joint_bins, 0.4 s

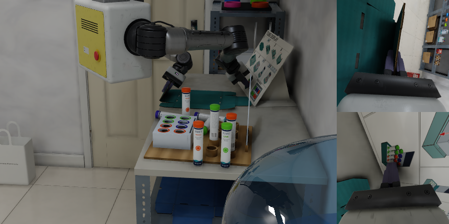R joints 86 1 -117 66 51 -62 24, 686 7 909, 65 -15 -74, 64 -41 65, 0. L joints 73 44 -104 105 120 -83 -64, 338 171 892, -73 -19 -66, -64 54 55, 3. Torso joints 361. Base. Camera -741 -1607 1528, 49 80 -34, 85 -52 0

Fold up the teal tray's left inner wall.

128 128 128 128 128 128 128 14 127 128 128 129 128 129 129 0 128 128 128 128
